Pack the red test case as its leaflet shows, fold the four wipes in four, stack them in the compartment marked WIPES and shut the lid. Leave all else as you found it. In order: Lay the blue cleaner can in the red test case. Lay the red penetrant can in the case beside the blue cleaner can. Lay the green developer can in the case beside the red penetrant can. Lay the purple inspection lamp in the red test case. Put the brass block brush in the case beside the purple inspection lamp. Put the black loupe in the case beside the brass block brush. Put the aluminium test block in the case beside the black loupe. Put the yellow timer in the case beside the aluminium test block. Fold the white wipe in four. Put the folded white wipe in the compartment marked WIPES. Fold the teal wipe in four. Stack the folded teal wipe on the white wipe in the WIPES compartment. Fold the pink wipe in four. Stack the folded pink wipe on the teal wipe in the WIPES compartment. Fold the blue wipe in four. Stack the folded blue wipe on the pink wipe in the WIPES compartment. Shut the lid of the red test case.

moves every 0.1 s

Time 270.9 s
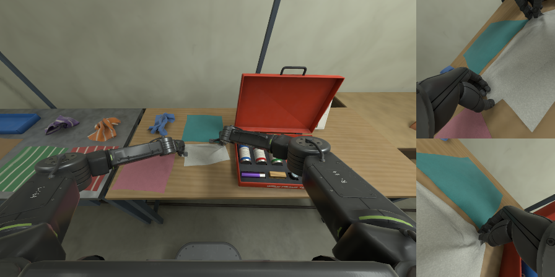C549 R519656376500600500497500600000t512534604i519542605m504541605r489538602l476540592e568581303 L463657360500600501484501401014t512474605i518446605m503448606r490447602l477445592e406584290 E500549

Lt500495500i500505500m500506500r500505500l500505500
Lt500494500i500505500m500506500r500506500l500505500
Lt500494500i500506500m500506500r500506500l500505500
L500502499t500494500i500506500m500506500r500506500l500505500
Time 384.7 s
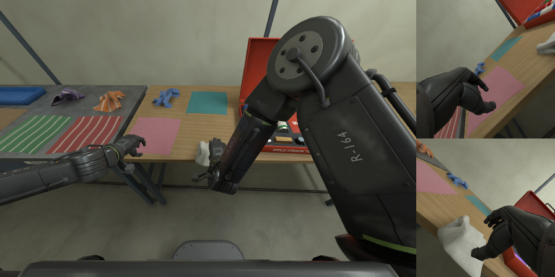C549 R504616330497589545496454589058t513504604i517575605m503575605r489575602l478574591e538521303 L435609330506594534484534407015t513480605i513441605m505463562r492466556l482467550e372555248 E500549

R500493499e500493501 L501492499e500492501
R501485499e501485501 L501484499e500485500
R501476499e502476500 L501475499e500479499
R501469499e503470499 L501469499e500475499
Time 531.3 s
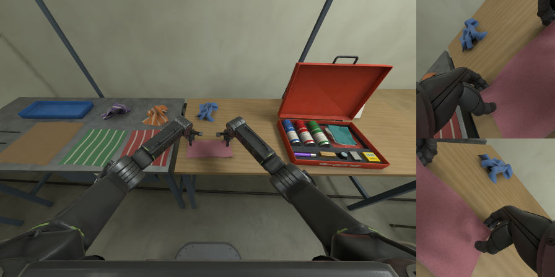C549 R525653374501599483492517598030t513518605i517561606m503561606r489561602l477563592e562601291 L476652375498599483490483402030t512482604i517439605m503439605r490439602l477437591e435596295 E500549

R500495504508500501500 L500495503508500499500
R500493504509500501500 L500493504509500499500
R500491504508500500500 L500491504508500499500
R500489503508500500500 L501489503508500499500
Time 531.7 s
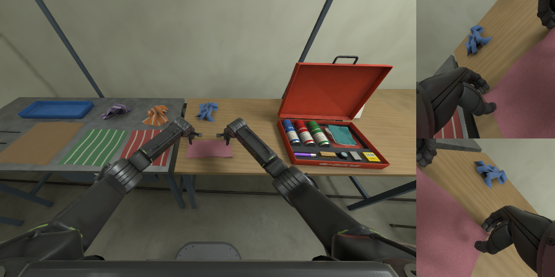C549 R525651376500600491492509599030t513518605i517561606m503561606r489561602l477563592e564603290 L476651377499600491490491401030t512482604i517439605m503439605r490439602l477437591e433598294 E500549

R500487502508500500500 L501487503508500499500
R500488501507500501500 L500489501506500499500
L500493500504500500500
hold
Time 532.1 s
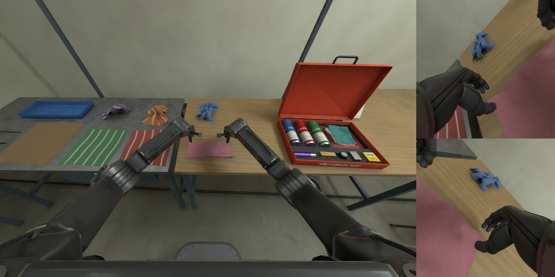C549 R525647377500600500492500600030t513518605i517561606m503561606r489561602l477563592e566604288 L476647378500600500490500400030t512482604i517439605m503439605r490439602l477437591e431598293 E500549

hold
L500499499
hold
Rt500503500i500497500m500497500r500498500l500498500 L500499499500501500500t500497500i500502500m500503500r500502500l500503500
R498499496499498500500t500506499i500497499m500498499r500497500l500497500 L501499497499504500500i500501500m500501500r500503500e498496503
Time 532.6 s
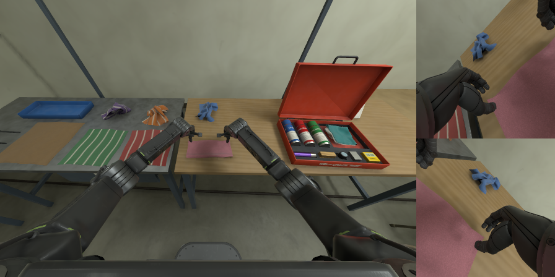C549 R525647377500600500492500600029t513519605i517560606m503560606r489561602l477562592e566604288 L476647378500600500490500400029t512481604i517439605m503440605r490440602l477438591e431598293 E500549

R497500493498497499500t500502500i500497500m500497500r500499500l500499500 L502500494498508501500t501492499i500503500m500502500e496495502
R494501489496494499500r500498500l500499500 L504500490497512501500t501500500i501500500m501500500
R493501486495492499500t500499500m500499500 L505500487496516502500t500496499i500502500m500502500
R491501483494491499500 L505500486496519502500t499503500m500501500
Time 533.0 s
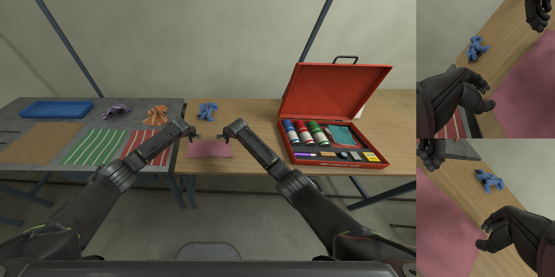C549 R524648374501600497487503599024t513521605i517557606m503558606r489558602l477560592e567604288 L477647376498600497479497402023t513477604i518441605m504442605r490442602l477440591e429597293 E500549

R491501482493490498500 L506501486496520502500i500501500
R491502481493490498500 L506501485495520502500
R491502481493490499500 L506501485495520502500
R491502482494490499500 L506501485495521502500
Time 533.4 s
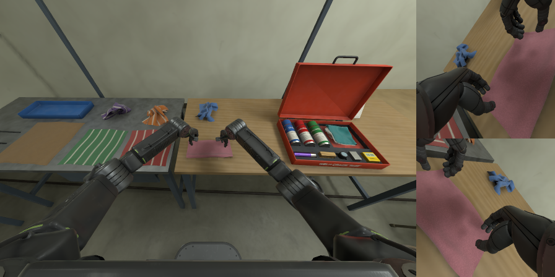C549 R521648368503599490476511596024t513521604i517557606m503558605r489558602l477560592e567604288 L479648371495600493457491410024t512479604i518442605m503442605r490442602l477440591e427596293 E500549

R492503484494491499500 L507501485495521502500
R494504487496493499500 L507501485495520502500
R496506491497496499500 L506502485495519502500
R498507495498498500500 L505503488496516501500
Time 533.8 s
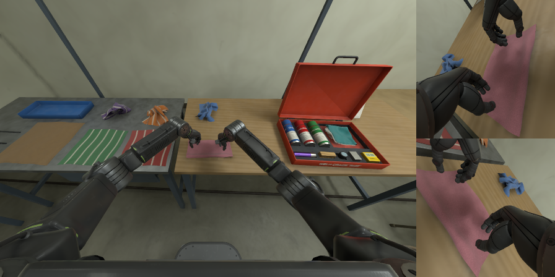C549 R519650364506599485468516593024t513521604i517557606m503558605r489558602l477560592e567605287 L481649367490599489438485423024t512479604i518442605m503442605r490442602l477440591e427595294 E500549

R499508497 L504505490497513501500
R500508498 L503507494
R500508498 L501509496
R500508499 L500511498
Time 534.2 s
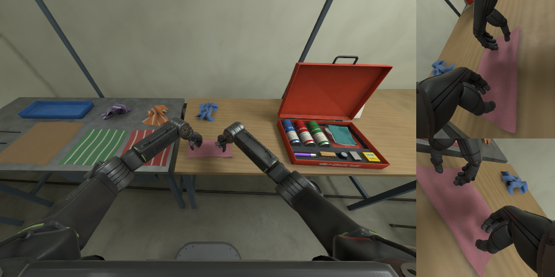C549 R518652363506598484467517593024t513521604i517557606m503558605r489558602l477560592e567605287 L482650364488599488430483431024t512479604i518442605m503442605r490442602l477440591e428595294 E500549

R500507499 L500512498
R500506499 L500510499
R500505499 L500508498
R500503500500498500500 L500505495500499500500
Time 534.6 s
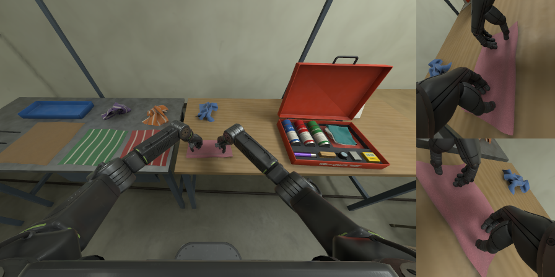C549 R518655363505598484467517593024t513521604i517557606m503558605r489558602l477560592e566606287 L482654364488598488430483431024t512479604i518442605m503442605r490442602l477440591e429596293 E500549

R500501502500495500500 L501502490500497500500
R500501503500493500500i500501500 L501501486500496500500
R500501504500491500500 L501501484500494500500
R500500505500490500500i501503500 L502501483500493500500
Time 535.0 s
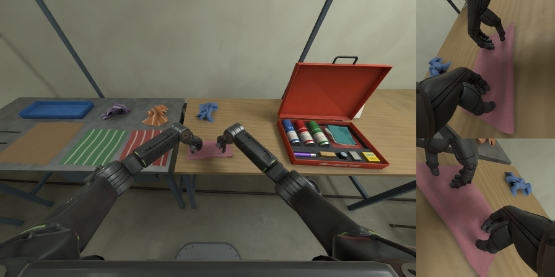C549 R518655365506599484461517591022t513521604i517555605m503557605r489558602l477560592e566605288 L483655361488599488433483428024t512479604i518443605m503443605r490442602l477440591e427598292 E500549

R499500506500489500500 L503501481500493500500
R498500506500489500500i501504501m500502501 L504501479499493500500e491505493
R497500506500488500500i500504501 L505501478499492501500
R496500506500487500500 L507501477499491501500i500499501
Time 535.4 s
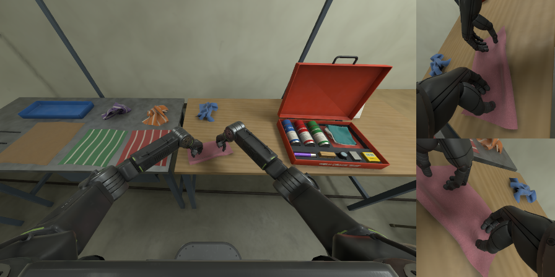C549 R518655367508598485450517585023t513521604i518556605m503557605r489558602l477560592e564603290 L484655355489599487439483423024t512479604i518443605m503443605r490442602l477440591e423600289 E500549

R494500506500486500500i500504501 L508501477500491500500
R493501506500486500500 L509501477500491500500
R492501505500486500500i500504501m500502500 L510501477500491500500
R491501504501486500500 L511501478499490500500
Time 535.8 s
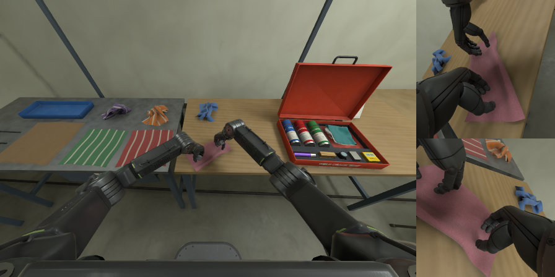C549 R516655369511598486437517576023t513521604i518556605m503557605r489558602l477560592e561600293 L487655348491599486447484417024t512479604i517442606m503443605r490442602l477440591e422603286 E500549

R490501503501486500500i500505501 L512502478499490500500
R489501503500486500500i500506501 L514502480499490500500
R488501502500486499500m500501501 L515502481499491501500
R488500501500486499500 L515502482499491501500
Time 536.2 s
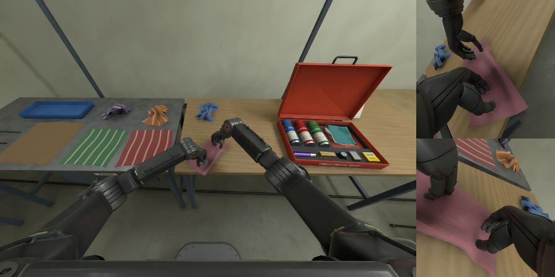C549 R512655371513599489426517565024t513521604i517556605m503558605r489558602l477560592e557597296 L491655342493599485457483411024t512479604i517442606m503443605r490442602l477440591e423606283 E500549

R488501499500487500500 L514502484499491501500i501500500
R488501498500488500500i501506501 L514502485500492500500
R488501497500489500500 L514502487500492500500
R489501497500489500500i501507501 L513502488500493500500
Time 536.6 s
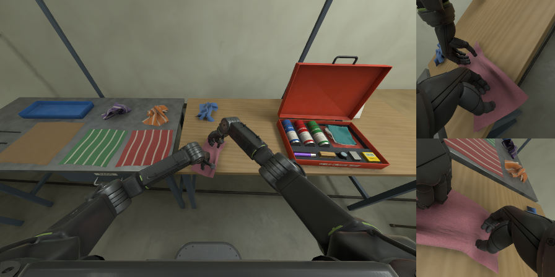C549 R509655371514599491418517554024t513521604i518557605m504558605r489558602l477560592e553595298 L496655338494599485465483408025t512479604i518442606m503443605r490442602l477440591e426608282 E500549

R490501496500490500500 L512502490499493500500i500501499
R491501496500491500500 L511502491499494500500
R491500496500492500500 L510501493499495501500i500502500
R494498497i500507501m500501501 L507498494e505498504
